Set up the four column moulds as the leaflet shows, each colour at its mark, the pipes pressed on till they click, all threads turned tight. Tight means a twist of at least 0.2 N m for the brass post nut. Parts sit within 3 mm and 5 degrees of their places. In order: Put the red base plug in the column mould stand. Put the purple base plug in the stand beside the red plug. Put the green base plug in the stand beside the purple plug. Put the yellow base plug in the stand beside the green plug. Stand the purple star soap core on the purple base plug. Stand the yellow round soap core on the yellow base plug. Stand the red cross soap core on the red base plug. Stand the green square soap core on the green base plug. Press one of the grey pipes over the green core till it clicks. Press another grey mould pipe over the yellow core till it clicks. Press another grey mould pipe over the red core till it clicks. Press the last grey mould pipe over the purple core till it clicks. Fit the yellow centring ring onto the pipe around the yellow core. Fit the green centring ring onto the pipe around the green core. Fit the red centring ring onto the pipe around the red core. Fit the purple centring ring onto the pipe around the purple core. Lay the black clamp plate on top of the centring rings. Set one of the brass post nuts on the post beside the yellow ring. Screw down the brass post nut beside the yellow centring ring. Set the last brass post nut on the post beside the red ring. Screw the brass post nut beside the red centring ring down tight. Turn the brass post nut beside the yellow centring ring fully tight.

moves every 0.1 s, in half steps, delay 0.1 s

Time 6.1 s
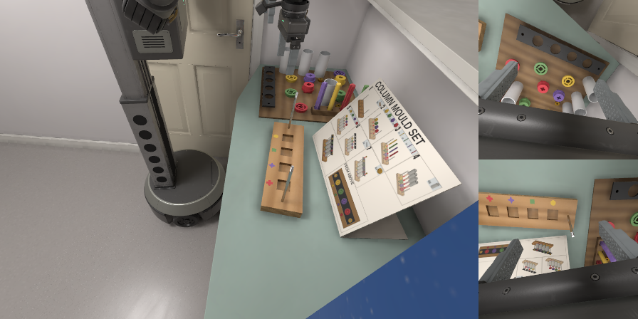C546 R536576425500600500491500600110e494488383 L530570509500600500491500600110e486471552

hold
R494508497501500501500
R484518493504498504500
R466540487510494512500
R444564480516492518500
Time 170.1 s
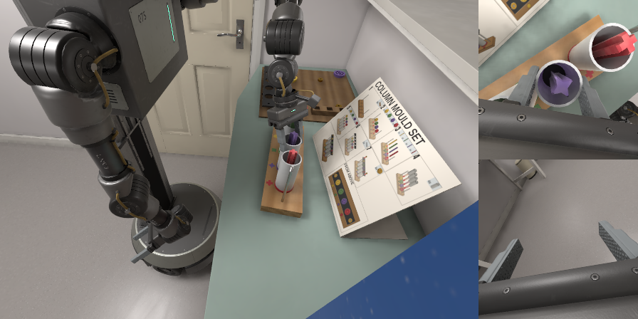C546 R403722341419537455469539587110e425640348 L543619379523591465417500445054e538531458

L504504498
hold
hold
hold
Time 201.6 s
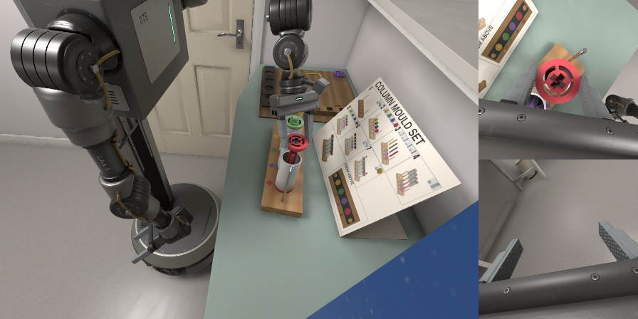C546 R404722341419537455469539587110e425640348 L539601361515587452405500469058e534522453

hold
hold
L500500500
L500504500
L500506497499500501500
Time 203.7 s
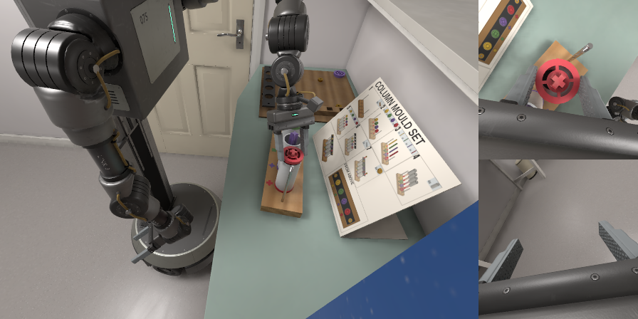C546 R404722341419537455469539587110e425640348 L539611361515586452405499469058e535528451

L500508500
L500506500
hold
hold
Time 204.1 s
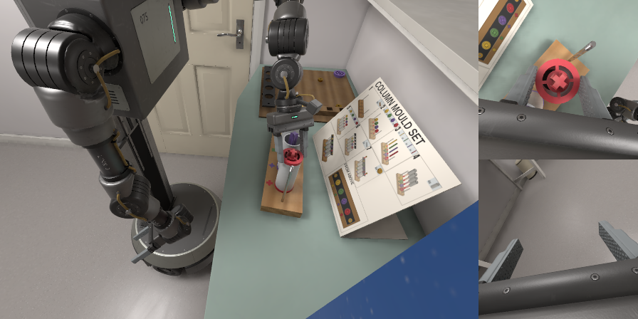C546 R404722341419537455469539587110e425640348 L539612361515586452405500469058e535529451

L500500500
hold
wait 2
L500500500500500500510
L500500500500500500509
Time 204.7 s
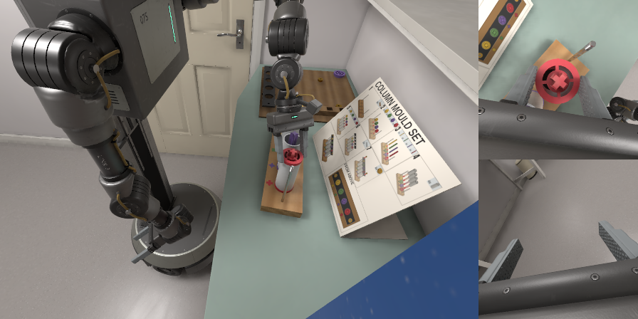C546 R404722341419537455469539587110e425640348 L539612361515586452405499469058e535529451

hold
hold
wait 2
L500488500
L499474501
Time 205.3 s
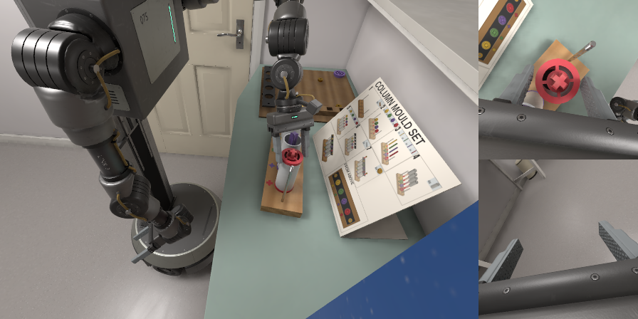C546 R404722341419537455469539587110e425640348 L539612361515586452405499469067e535529451

L499454507500498500500
L498440520500496500500
L494428550500490500500
L494426582500484500500
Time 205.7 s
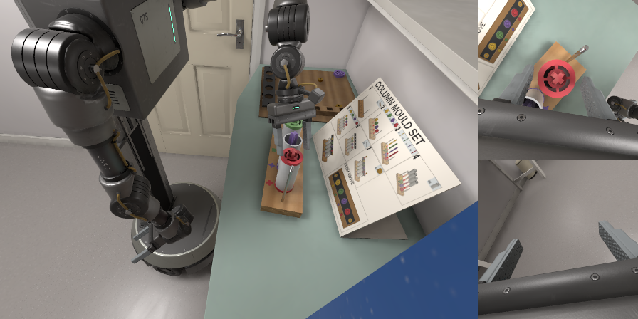C546 R404722341419537455469539587110e425640348 L539602363516586452405499467067e535520456

L502438609500480500500
L512456624501478501500e503452605
L522478631501478501500e502468612
L529496629501478501500e502486612
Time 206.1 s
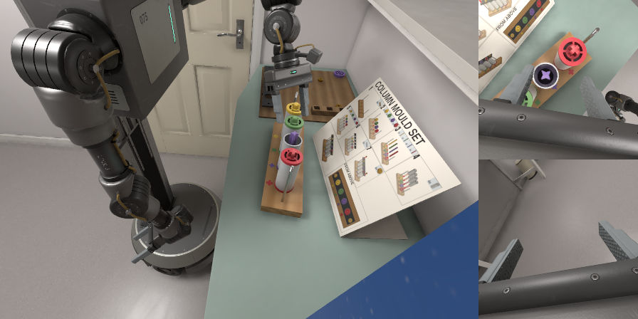C546 R404722341419537455469539587110e425640348 L540590389524586455412499453067e536511477

L532518618500480500500e503508605
L531530601500484500500
L520534566501490501500
L511528535
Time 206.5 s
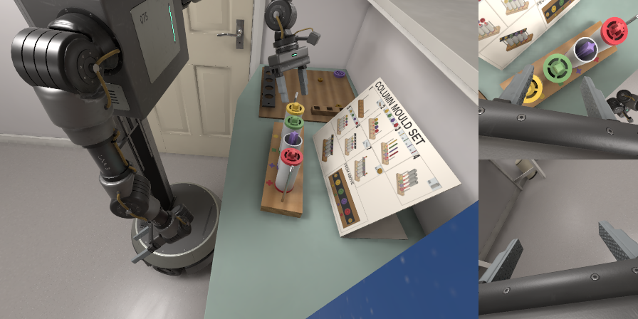C546 R404722341419537455469539587110e425640348 L546594408528586457418499443067e536514495

L503518511
hold
hold
hold
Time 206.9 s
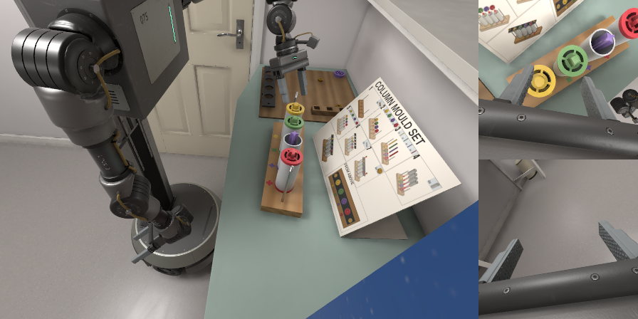C546 R404722341419537455469539587110e425640348 L547597411528586458418499443067e537516496

B501500499
B507500489
B517500473
L504502496 B525499459
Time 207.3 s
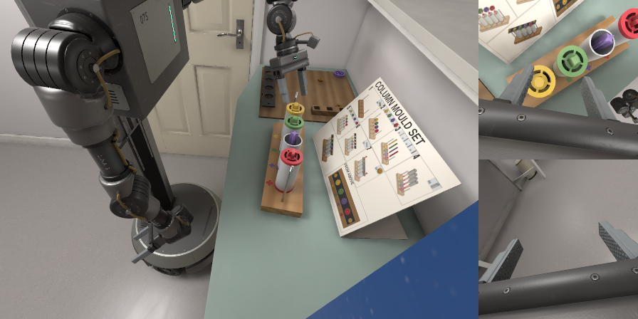C546 R404722341418537456471539587110e426640347 L547597408528586458417499444067e542516492

B526499459
B519499471
hold
hold
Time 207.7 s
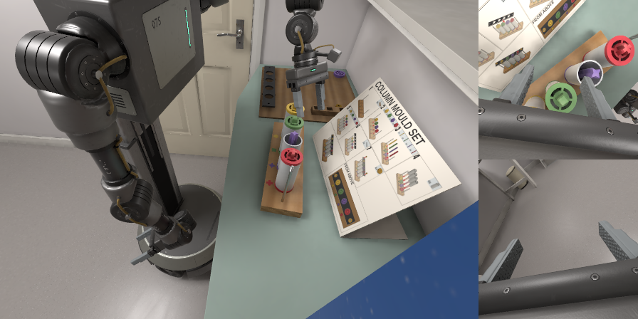C546 R405722340414536465480538590110e427640345 L556598391522587456412499453067e556516478

hold
hold
hold
hold
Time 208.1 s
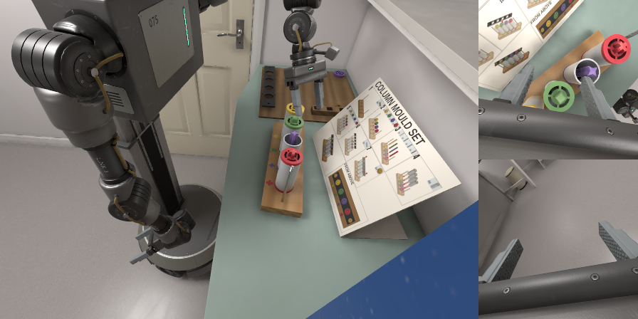C546 R404722341414537465480539590110e427640345 L554597393523586455412499453067e555516479

hold
hold
hold
hold
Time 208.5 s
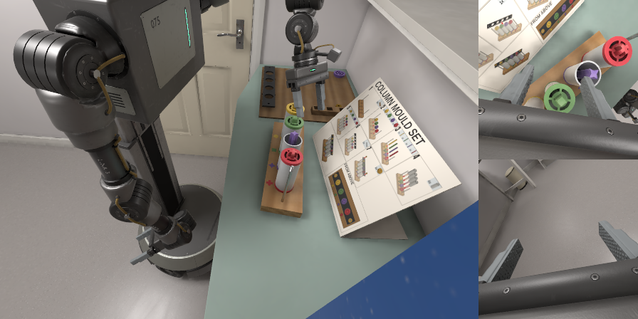C546 R405722340414537465480539590110e427640345 L555597393523586455412499453067e555516479

L507496510500498500500
L516492526500496500500
L530494556499492499500
L545500584499486499500
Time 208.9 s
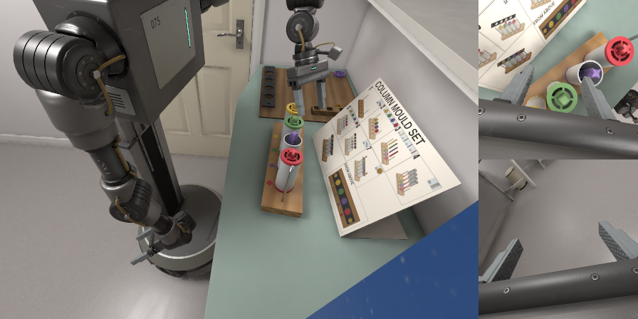C546 R405722340414537465480538590110e427640345 L557596396524586456413499451067e555516485

L560508606499480499500
L566514617499476499500e481520614
L567518618499472499500e475522611
L566516620497470497503e469526606
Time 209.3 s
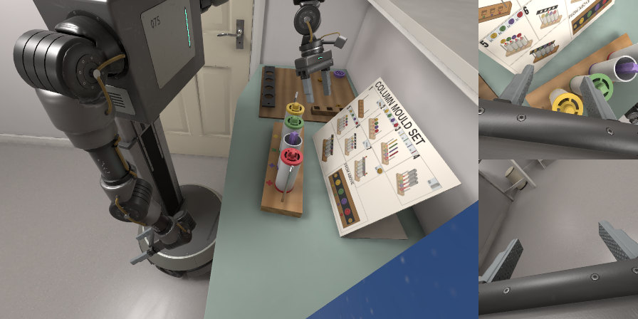C546 R405722340414537465480539590110e427640345 L569598417531585458421499439067e551520507

L566520620497468497500e465532601
L567524621498466496503e463534592
L568528620498464496500e463534580
L564532618498464496500e462536572
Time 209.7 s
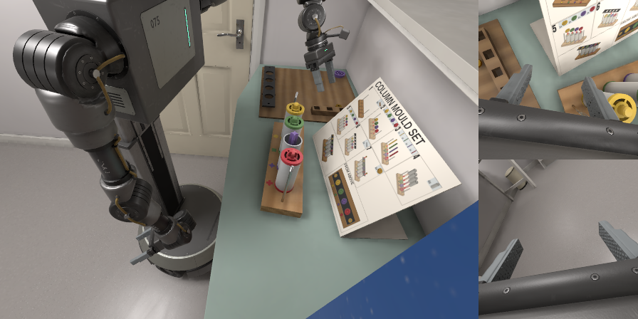C546 R405722340414537465480539590110e427640345 L583602442542584465437499423072e544527526

L563542617498462496500e465536560
L561548616498460496500
L560554614498460496500
L558556613498462496503
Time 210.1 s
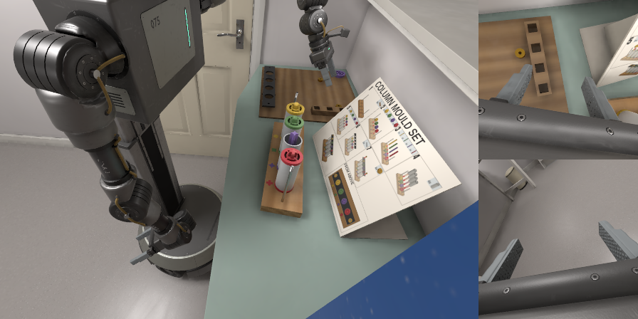C546 R405722340414537465480539590110e427640345 L597613469553582478463499407072e537535538

L560554614500462494500
L560548617500460494500e482526522
L563542617500460494500e492518512
L564536616500462494500
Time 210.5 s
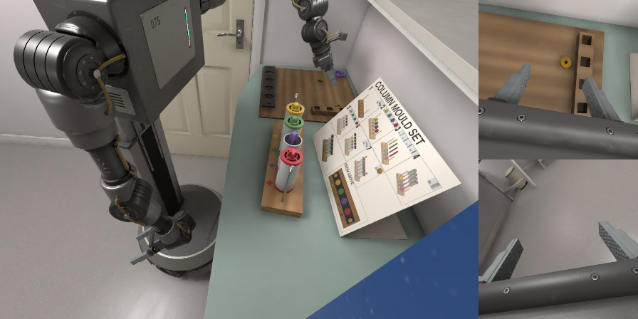C546 R405722340414537465480539590110e427640345 L608622490558581491486499401075e534541542

L566534620501464496500
L566530620501466496500
L567530618501468496500
L567528616501468496500
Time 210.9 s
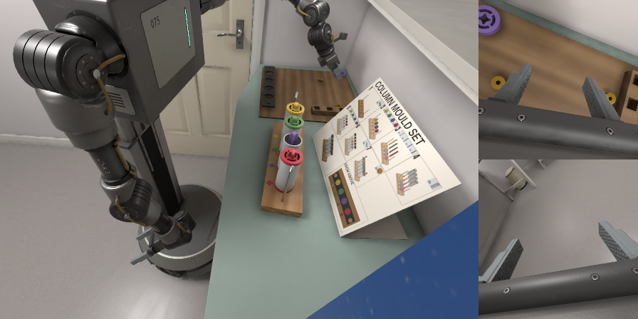C546 R405722340414537465480539590110e427640345 L622629515561579507512500401075e534546542

L566530614501470496500e529524467
L565530611501474496500e533528459
L560530603501480496500e535538454
L552532590501482496500e537550447
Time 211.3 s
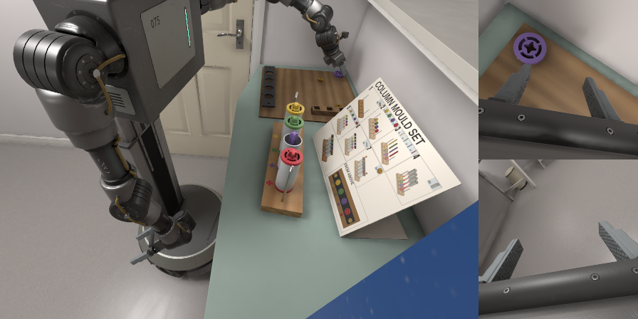C546 R405722340414537465479539590110e427640345 L635636539560578520531500405075e540552534

L537528563500488497500e530544451
L522520532501494499500
L510510510
hold
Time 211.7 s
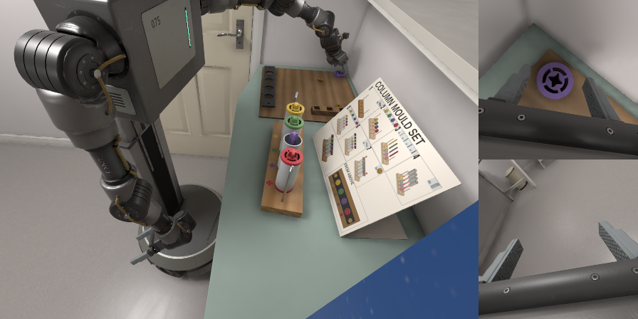C546 R405722340414537465479539590110e427640345 L641641551559577524538500407075e545559527

L501500499
hold
hold
L500512497499498499500
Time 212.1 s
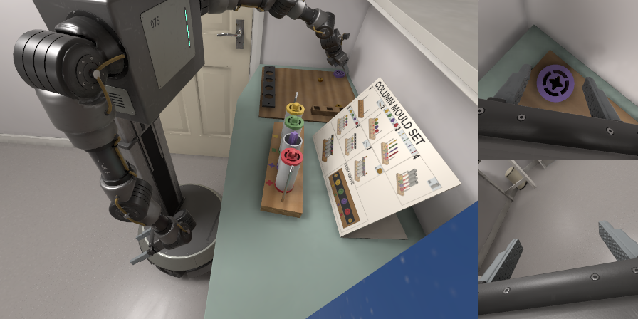C546 R405722340414537465480539590110e427640345 L642641551559577525538500407075e545559526

L500526497
L501532499
L501530499
L500520500
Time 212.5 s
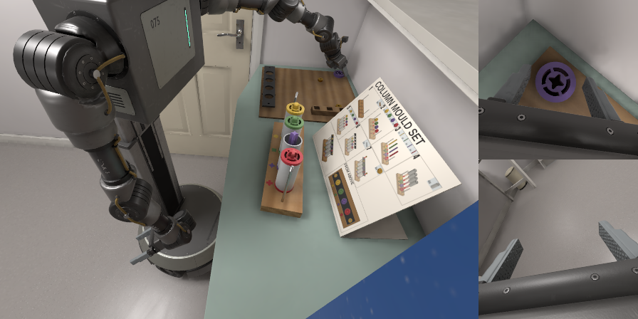C546 R405722340414537465480539590110e427640345 L642646550560576525539499408075e546564523

L499510499
hold
hold
hold
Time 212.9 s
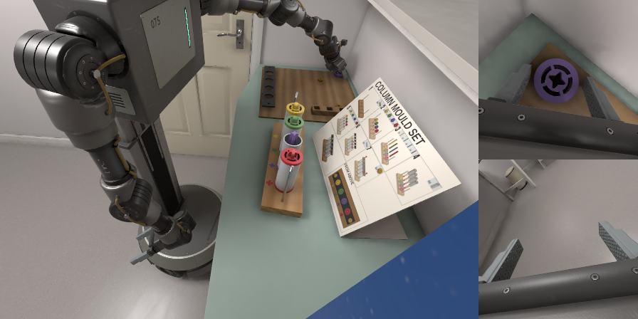C546 R405722340414537465480539590110e427640345 L642648550560576525539500408075e546565523

L500500500500500500480
hold
hold
hold
hold
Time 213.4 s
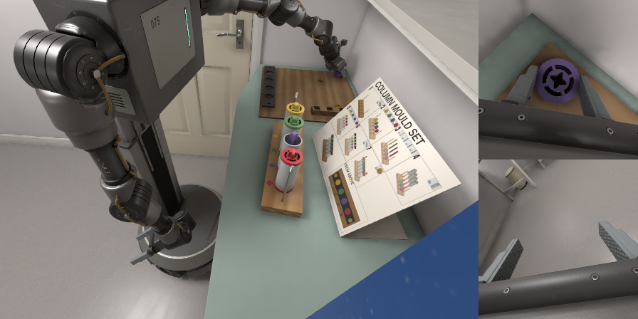C546 R405722340414537465480539590110e427640345 L642648550560576525539500408057e546565523

L500500500500500500496
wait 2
L499490499
L497480494500502500500
L491470475500506500500
L480466448500510500500
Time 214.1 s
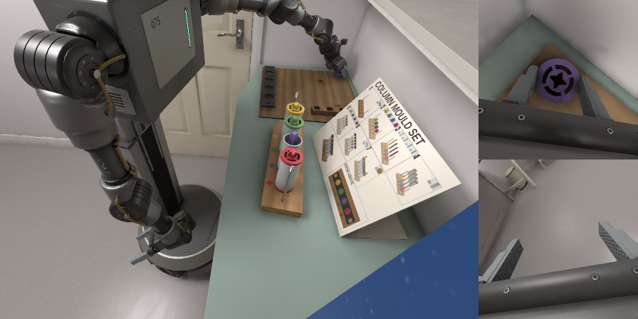C546 R405722340414537465480539590110e427640345 L641646549560576524538500407057e545561526

L468464417500516500500
L459462395499522501500
L454462380499528501500
L453462375499530501500
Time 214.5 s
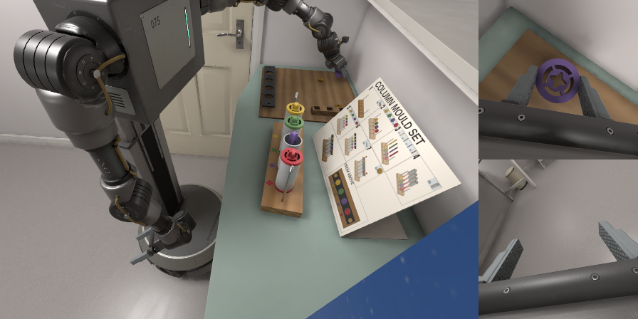C546 R405722340414537465480539590110e427640345 L634638532562576517526500403057e539551536

L453464373500534500500e485468519
L451464371500536500500e492470512
L450466373499538501500e493476507
L448466374499540501500e497480503
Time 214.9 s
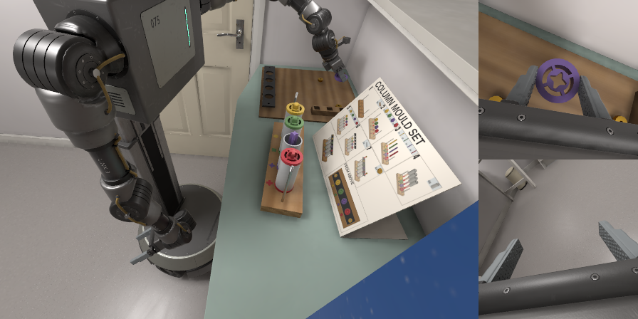C546 R405722340414537465480539590110e427640345 L624631506565576502503500400057e537545539

L448462374499542501500
L445460374499544501500
L444458376499546501500
L443456377500546500500
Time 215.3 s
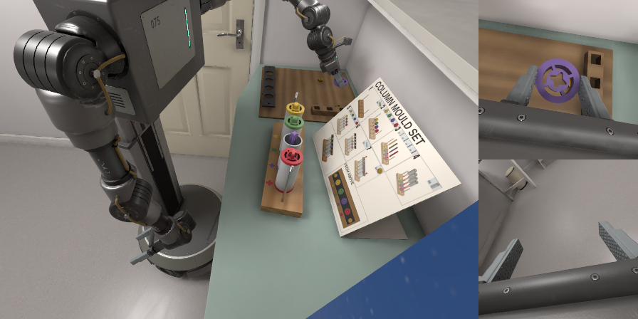C546 R405722340414537465479539590110e427640345 L612622478561577480470500405057e537542539

L440452380500546500500e516474480
L437450383499546501500e516468477
L433446384499548501500e516464474
L432446389499546501500
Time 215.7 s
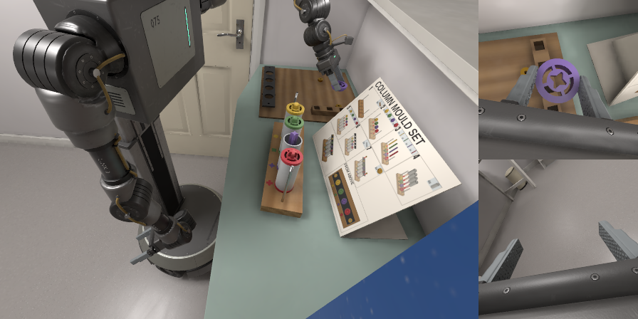C546 R405722340414537465480539590110e427640345 L601613457553577464444499417057e540536534

L428446390500546500500
L426448389500546500500
L425456390500544500500
L420464389499542501500e529470443
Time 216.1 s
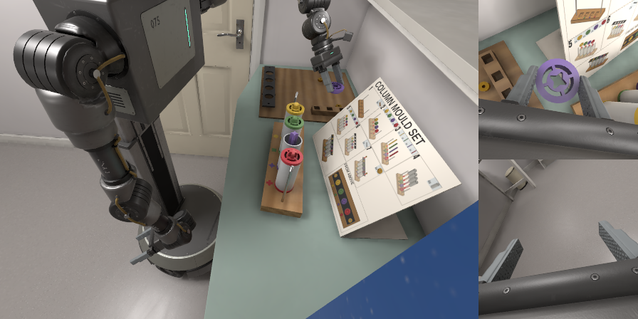C546 R405722340414537465480539590110e427640345 L586602434539576449420500439057e545530526

L419472391499540501500e531470433
L416480391500540500500e533476421
L413490391500538500500e533484418
L412496392499536501500
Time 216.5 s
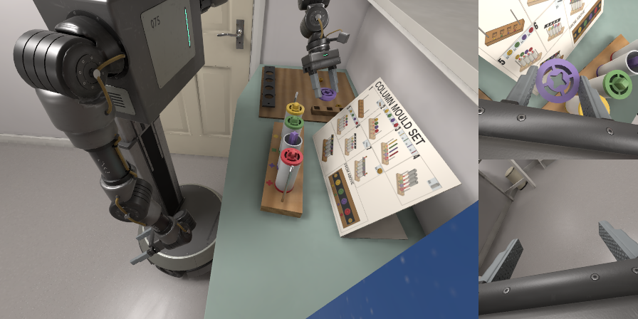C546 R405722340414537465480539590110e427640345 L569597412523577440407500464057e551525511

L412502392499532501500
L415506395500528500500
L421510403500524500500e521502399
L431512416500520500500e514504409
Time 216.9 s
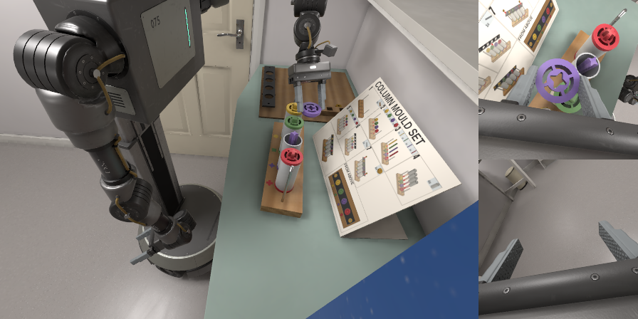C546 R405722340414537465480539590110e427640345 L551598390509577437401499485057e557525490

L452514441499514501500e508506436
L471514467499508501500
L487510488
hold
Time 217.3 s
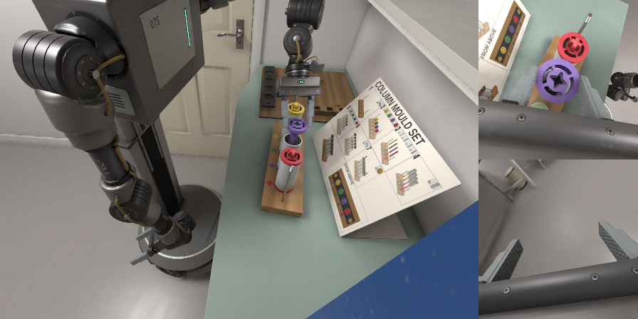C546 R405722340414537465480539590110e427640345 L542601379503577436400499494057e558526480

hold
hold
hold
L500502500
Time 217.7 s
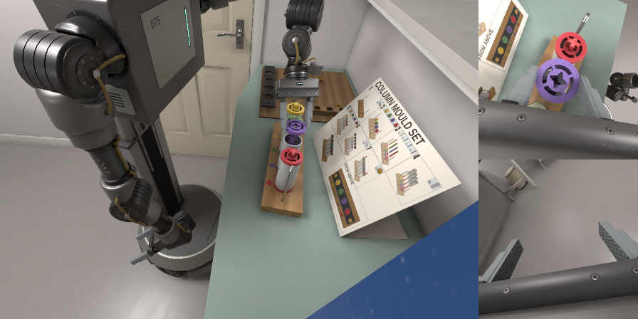C546 R405722340414537465480539590110e427640345 L542601379503576436400499494057e558526480

L501506499500500497500
L501510499
L500512497
L499512499500498500500
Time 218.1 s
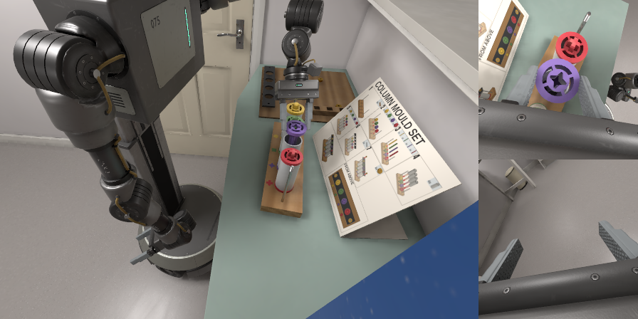C546 R405722340414537465480539590110e427640345 L542602379504576436400500494057e558527479

L500512500
L500512503
L501512501
L500512500
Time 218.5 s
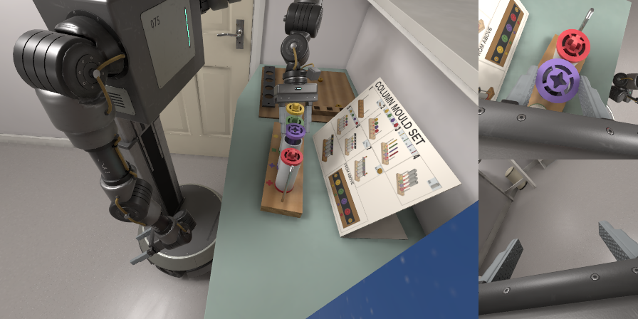C546 R405722340414537465480539590110e427640345 L542605379504576436400500493057e559530479

L500512500
L500512500
L500510500
L500510500
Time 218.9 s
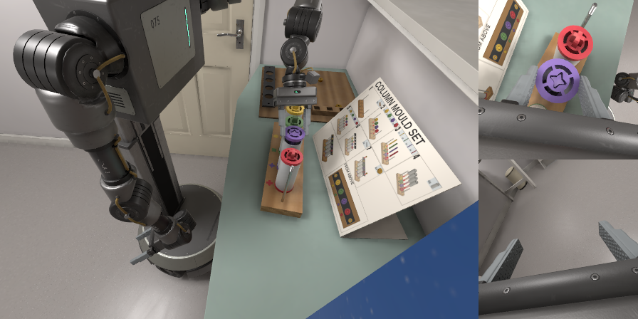C546 R405722340414537465480539590110e427640345 L542607379504576436400500493057e559532479

L500512500
L500512500
L500512500
L500510500
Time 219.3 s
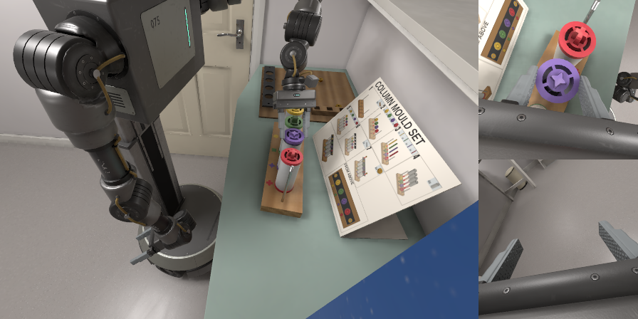C546 R405722340414537465480539590110e427640345 L542610379504576436400500493057e559534478

L499510501
L499510501
L500508500
hold
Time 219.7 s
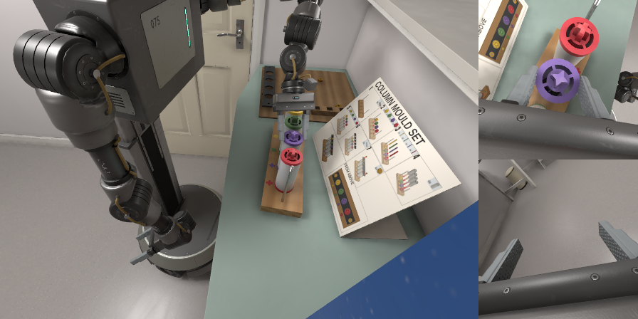C546 R405722340414537465480539590110e427640345 L542612379504576435400500493057e559535479

hold
L500500500
hold
hold
hold
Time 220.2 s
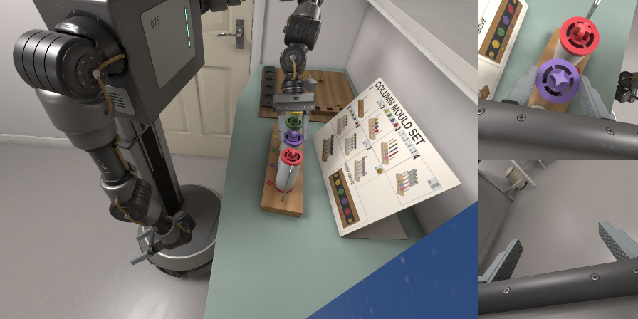C546 R405722340414537465480539590110e427640345 L542612379504576436400500493057e559535479

L500500500500500500511
hold
hold
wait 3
L500488500
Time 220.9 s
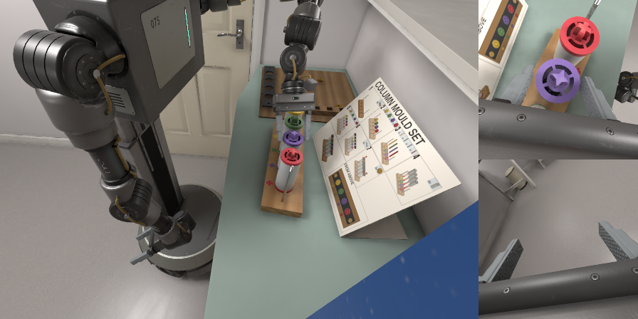C546 R405722340414537465480539590110e427640345 L542612379504576436400500493068e559535479

L499474499
L499450499
L500436500
L500442500
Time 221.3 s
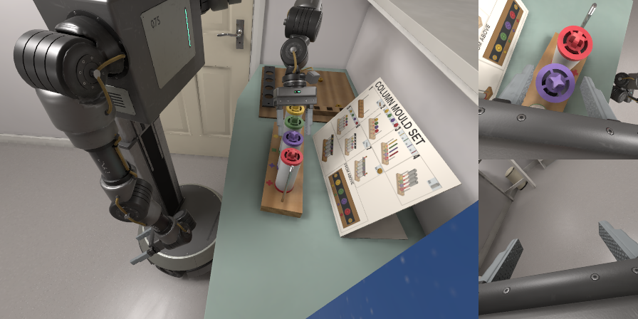C546 R405722340414537465480539590110e427640345 L543601379504576435400500493068e558529479

L500458500
L500480500
hold
hold
